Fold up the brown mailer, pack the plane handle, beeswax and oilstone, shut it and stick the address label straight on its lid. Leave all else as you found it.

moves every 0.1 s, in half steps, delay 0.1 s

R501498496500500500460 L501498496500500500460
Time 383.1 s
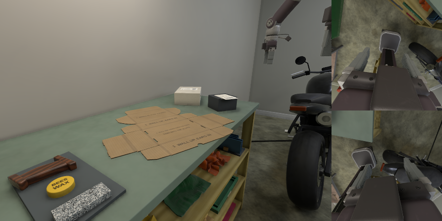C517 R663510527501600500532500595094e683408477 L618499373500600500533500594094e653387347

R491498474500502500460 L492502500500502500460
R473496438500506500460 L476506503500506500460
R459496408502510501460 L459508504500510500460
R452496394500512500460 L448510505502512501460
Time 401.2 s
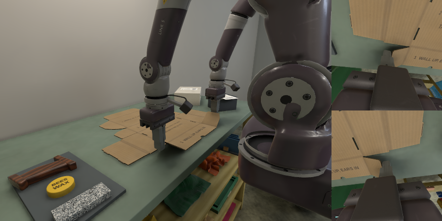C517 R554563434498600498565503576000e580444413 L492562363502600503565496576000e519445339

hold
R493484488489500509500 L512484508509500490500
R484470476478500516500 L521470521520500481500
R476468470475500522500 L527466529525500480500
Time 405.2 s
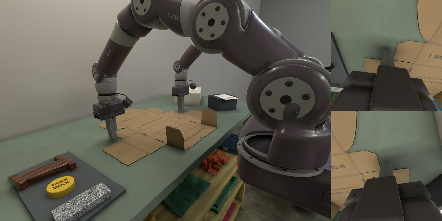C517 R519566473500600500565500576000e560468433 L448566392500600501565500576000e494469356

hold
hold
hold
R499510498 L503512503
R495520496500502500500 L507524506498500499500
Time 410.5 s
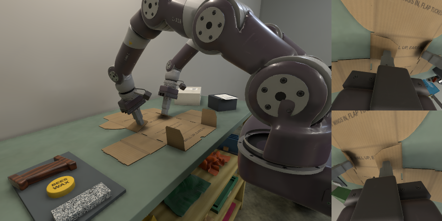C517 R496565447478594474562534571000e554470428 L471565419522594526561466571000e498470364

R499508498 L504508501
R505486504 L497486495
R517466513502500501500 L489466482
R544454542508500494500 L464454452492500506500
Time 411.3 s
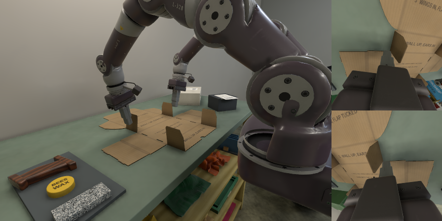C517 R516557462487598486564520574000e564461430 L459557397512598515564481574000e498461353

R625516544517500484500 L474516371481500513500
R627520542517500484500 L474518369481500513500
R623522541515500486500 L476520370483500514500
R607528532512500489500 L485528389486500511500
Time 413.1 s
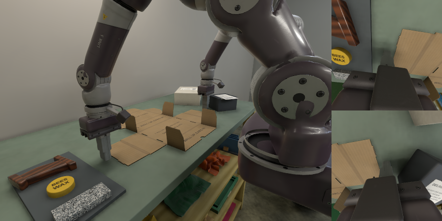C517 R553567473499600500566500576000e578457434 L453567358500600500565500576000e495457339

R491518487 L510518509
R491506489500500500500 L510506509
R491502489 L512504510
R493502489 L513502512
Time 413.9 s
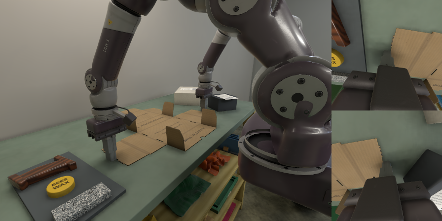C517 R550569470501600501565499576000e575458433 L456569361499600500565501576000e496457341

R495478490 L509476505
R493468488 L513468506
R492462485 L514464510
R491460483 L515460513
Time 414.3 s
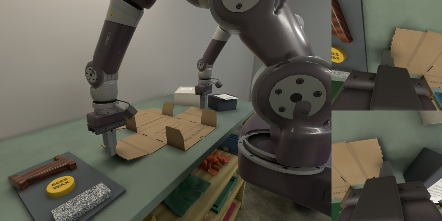C517 R549563469501600501565498576000e577454430 L457563362499600500565501576000e499454340

R485458479 L520458518
R480460475 L523460521
R478466470 L526466525
R481474473 L523474521
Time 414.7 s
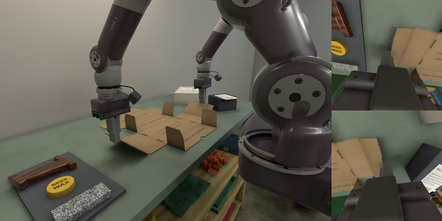C517 R546554465501600501565498576000e578449425 L460554366499600500565501576000e505449340

R501488498 L503486497
R524504526 L479504471
R535530538 L470532462
R531556534 L471556464500500500500
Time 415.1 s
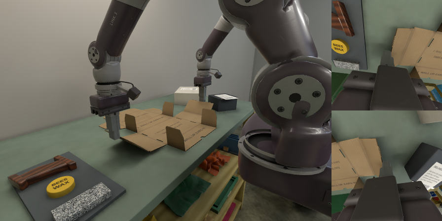C517 R549556469500600500565500576000e579451427 L458556362500600501565500576000e502450339

R519562520 L482562478
R510556507 L492556491
R502536499 L502536501
R496516493 L509516505
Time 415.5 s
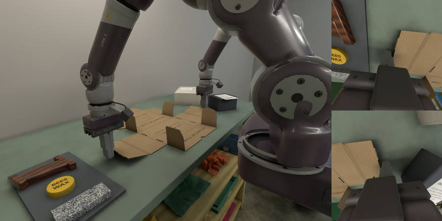C517 R551567471500600500565500576000e577457433 L455567360500600500565500576000e496457340

R493504488 L512502508
R491494487 L512494510
R489474486497500503500 L513476512502500499500
R488458484494500505500 L515460513506500495500
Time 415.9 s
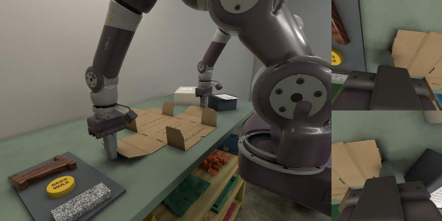C517 R549566469500600500565501576000e576456432 L457566362500600501565499576000e498456341

R491470487 L512468510
R498488493498500501500
hold
hold
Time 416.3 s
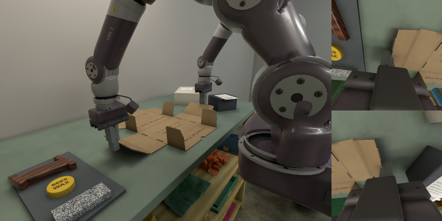C517 R548562468498600498565503576000e577454430 L458562363502600503565497576000e500453340

hold
R492484485491500510500 L512484510511500491500
R481468473480500519500 L523468521520500481500
R474462467477500520500 L529462529525500480500
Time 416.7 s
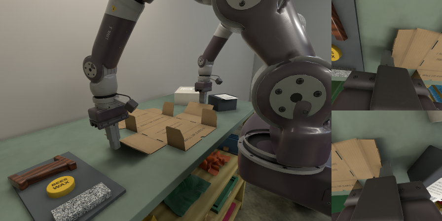C517 R546559465492599490564513576000e579452430 L460559366508599510564487576000e500452339

R472464467478500518500 L530464532522500482500
R468474461486500512500 L533474537514502488500
R466484459492500506500 L536484540508502494500
R466494459498500501500 L536494540502500499500
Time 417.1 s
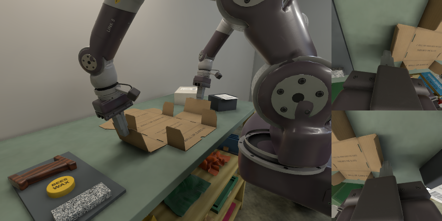C517 R539553457483597480563526573000e579451427 L467553373517596521563473573000e503450338

R472498467502500499500 L530498532498500501500
R505502504506500495500 L499502496494500505500
R538506541509500492500 L465506456491500508500
R555510560514500489500 L448510436486500512500
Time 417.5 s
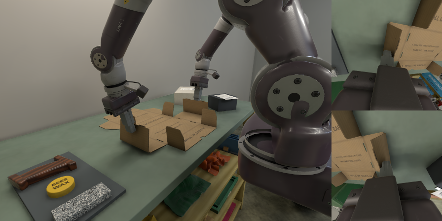C517 R539554458487598484563521574000e578450426 L467554373514598517564478574000e504450339

R556512563519500485500 L447512434480500517500
R552514557522502482500 L451514441478500518500
R548514542522498482500 L463508456480504517500
R561510497516482488500 L493472489492524514500
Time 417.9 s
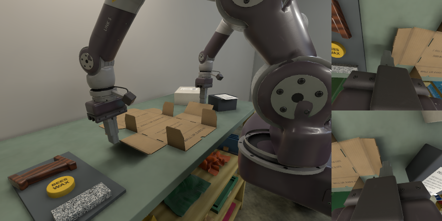C517 R550557469498600498564503576000e580451429 L457556362502600503566496575000e501451338

R578504448507464496500 L525438526502546507500
R591500425502456499500 L558444559507558504500
R591500419501452498500 L576472581508560502500
R573502415499446498500 L582492596508562500500
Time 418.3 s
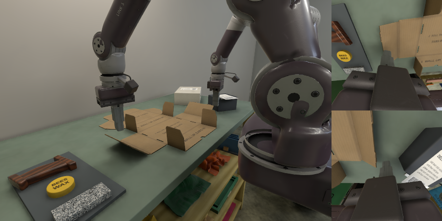C517 R568558455500600501539499592000e589444420 L467547373499600506590498544000e511445340

R550502417499440498500 L584502596509562498540
R520500418499438498500 L583512594511564499540
R494498421500438500500 L582520589511564499540
R479498425500436500500 L581534587511564499540
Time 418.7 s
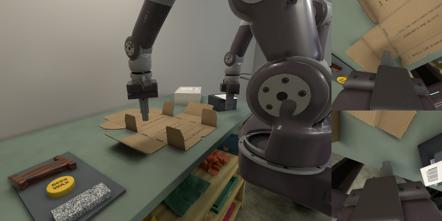C517 R573558438500600501495499600000e593440410 L484549393504599511600496498000e517446348

R472500427498436499500 L577544586510564501540
R471500429498438499500 L575548583510562501540
R471500429498438499500 L574548581513562500533
R470498426498436499500 L568546573511556499500
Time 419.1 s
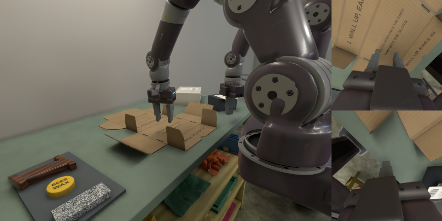C517 R566558423501600501450499587000e591439402 L501559411510598515588498453060e520453361

R469498428498440501500 L556536558508546500500
R459502435498456501500 L533520535506526500500
R451504446498474501500 L513506512504510499500
R464502466
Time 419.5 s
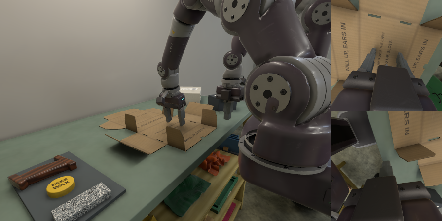C517 R558559410501600501425500566000e587439397 L508564419513598516576500435060e522458367

R486500485
hold
hold
R488498507 L499512498500498500500
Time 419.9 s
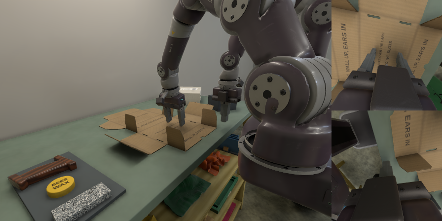C517 R557559409500600500424500565000e586439397 L508564419513598516576501435060e522458367

R475498513 L497524497501498498500
R477498514 L497522497
R482496511 L499514498
R489490509
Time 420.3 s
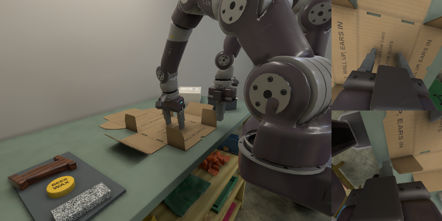C517 R552559412500600500424500565000e583440398 L508567419514598516576500435061e520460368

R489482509
R484474512
R478470516
R467466526501498502500
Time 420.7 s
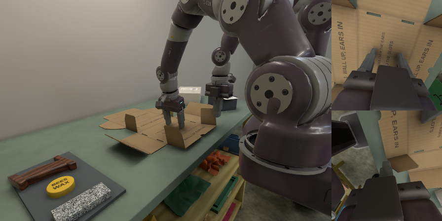C517 R549554414500600500424501565000e584439398 L508567419514598516576500435060e520460368

R459466534
R451472539
R448482543
R448494543
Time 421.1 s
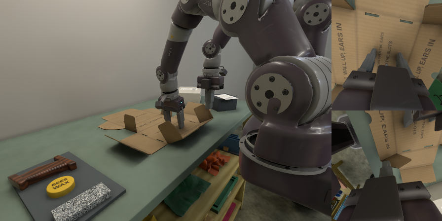C517 R540548422500600500424500565000e582439401 L507567419514598516576500435059e520460368

R453506538
R461514532
R466516530
R457502539505500506500
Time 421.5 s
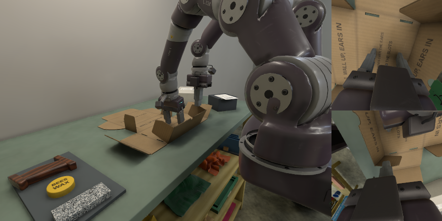C517 R531549430499600501424499565000e576443405 L507567419514598516576500435059e520460368

R442484554511500512500
R426476566514500517500
R419484570515500519500
R414492572517500520500
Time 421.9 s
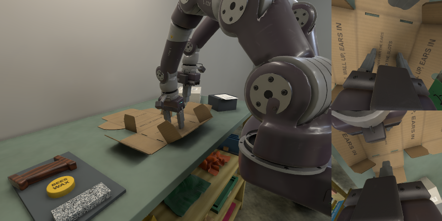C517 R517545442490599509424487564000e571446409 L507567419514598516576500435059e520460368

R409494575517500520500
R409496575517500520500
R411500574517500520500
R414508570517500520500
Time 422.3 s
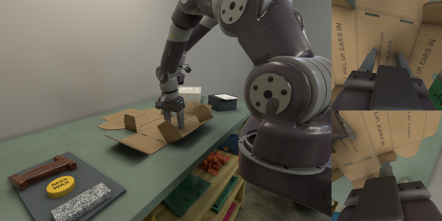C517 R495545460475595521428468561000e562454416 L507567419514598516576500435060e520460368

R423524563517500520500
R454552536514500517500
R489570509509500511500
R509552492
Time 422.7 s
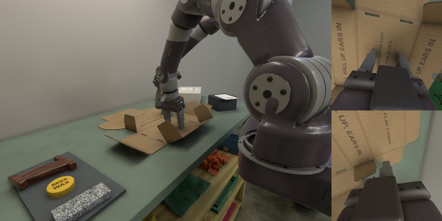C517 R487555467467590528431457558000e555464420 L507567419514598516576500435060e520460368

R517518484
R520498481
R523492480
R528484477
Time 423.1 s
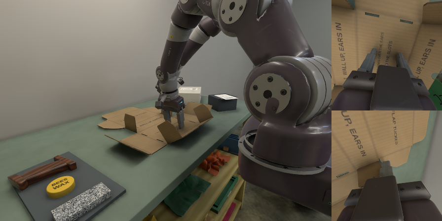C517 R491555464465589529432455558000e557461418 L507567419514598516576500435060e520460368

R531474474
R537466467
R543462461
R551468455
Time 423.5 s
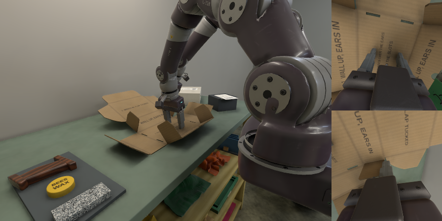C517 R498549458465589529432455558000e564453414 L508567419514598516576500435060e520460368

R554480453
R552494457
R547504462
R537514467
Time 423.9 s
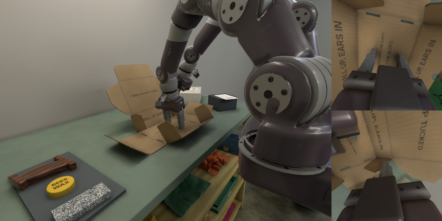C517 R508547449465589529432455558000e572447408 L508567419514598516576500435060e520460368

R529520473
R518520482
R509516492
R501512498
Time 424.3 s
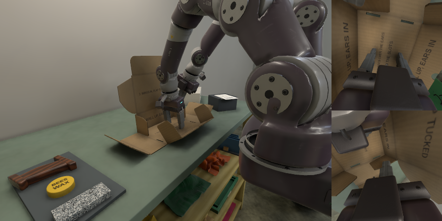C517 R513549445466589529432455558000e574447406 L508567419514598516576500435060e520460368

hold
hold
hold
L502466499500500500490
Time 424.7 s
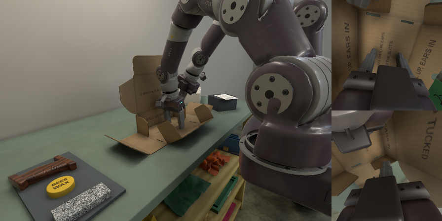C517 R513550445466590529432456558000e574447406 L508567419514598516576500435060e520460368

L501422496499498502500
L494394477499498504500
L488396450494500507500
L479426416489500509500
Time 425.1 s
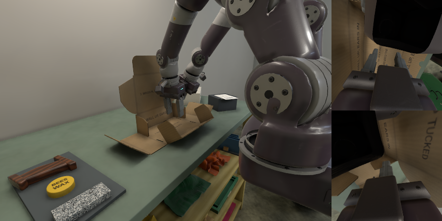C517 R513550445466590528431456558000e574447406 L507549414511598515577501436050e525449358

L473452389486500512500
L471468374484500512500
L470478376482500511500
L473508402484500510500
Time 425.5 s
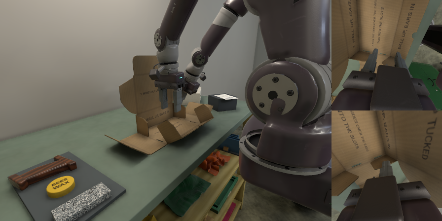C517 R513550445466590528431456558000e574447406 L501541389503600505576501436050e529440342

L478538433489500507500
L484538468
L490520493
L484506510
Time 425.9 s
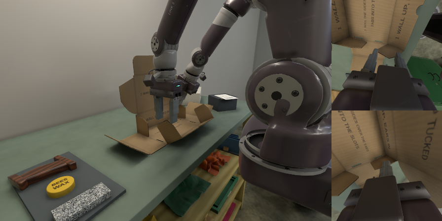C517 R513550445466590528431456558000e574447406 L498547381500600501576500436050e527441342

L477502520
L469504526
L464508529
L464512531
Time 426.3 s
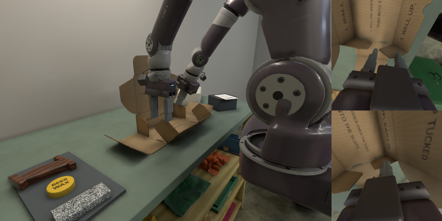C517 R513550445466590528431456558000e574447406 L492547386500600500576500436050e523443346

L466514530
L469518526
L472520523
L476522518
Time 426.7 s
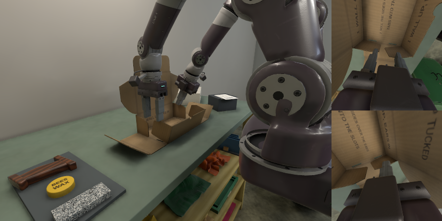C517 R513550445466590528431456558000e574447406 L485549391501600500576499436050e518447351

R498504506500502500530 L481522515502500501492
R509488513495512503500 L491518508
R522474525491524503500 L499512502501500502500
R543482538488538507500
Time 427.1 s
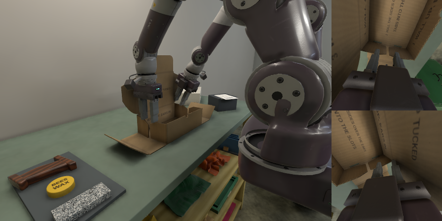C517 R516547448468591528440458568030e576445407 L483551393500600500576500436041e517449352

R555490548484550510500
R560500549481554509500
R560502551481554509500
R560504551481554509500
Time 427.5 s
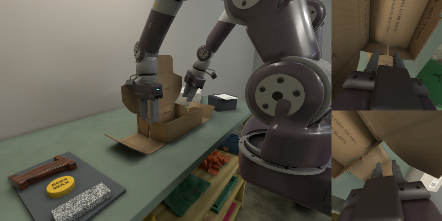C517 R528547458472592527470465589030e581444411 L483551393499600500577501436041e517449352

R558502549481554509500
R560502549481556509500
R560504549481554507500
R560504549481554507500
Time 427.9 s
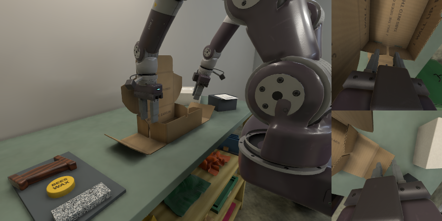C517 R540548468476594524510478597030e585444416 L483551394499600500577501436041e517449352

R557508546481556509500
R544534536481554509500
R526560525483552507500
R511572512484546506500 L501508496
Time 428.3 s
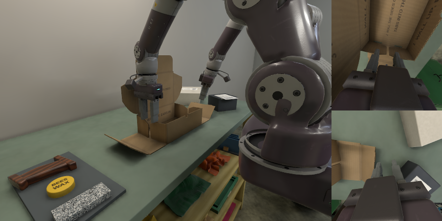C517 R550557477479596518553495585030e586448425 L483551394499600500577501436041e517449352

R505566506488538505500
R502538501495522503500
R501512498
hold
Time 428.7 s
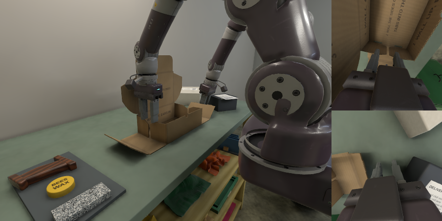C517 R550564477480597517564500576030e583453431 L483551394499600501576501436041e517449352

R499498498500500500500
hold
R499498496500500500506
R499500477500502500500
R497502460500504500511
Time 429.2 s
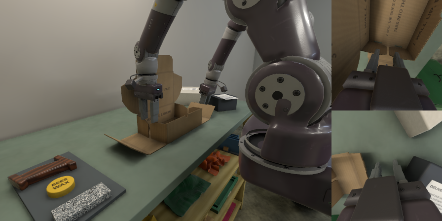C517 R550565475480597517565500576036e583453430 L483551394499600500576501436041e517449352

R492490464
R487478475500502500510
R484478478
R482486478500500500508
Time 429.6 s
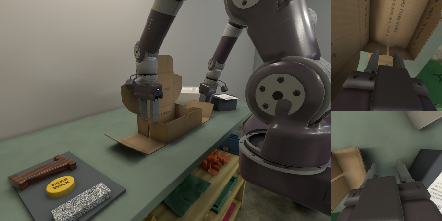C517 R548562469480597517567500575055e582450425 L483551394499600501576501436041e517449352

R478494475e488490490 Le497506503
R477496472e486492490
R477492472e490494484
R478484475e496490480
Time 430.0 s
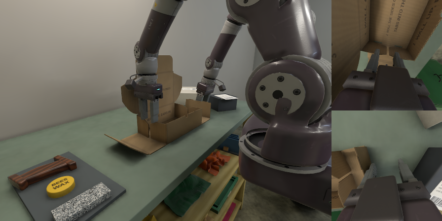C517 R543560464481597517567500575063e580448422 L483551394499600501576501436041e517449352

R484472478e502484478
R487462481e507480475
R484458478e509480471
R477458472e507480471
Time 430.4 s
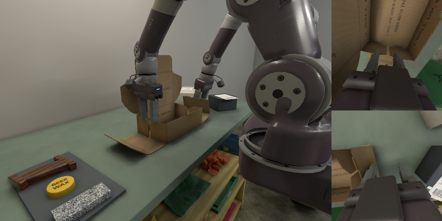C517 R539552460481597518566500575063e581444417 L482551394499600501577501436042e517449352

R469462464
R463470457499500502509
R459482456493496508500
R459494456485494514511
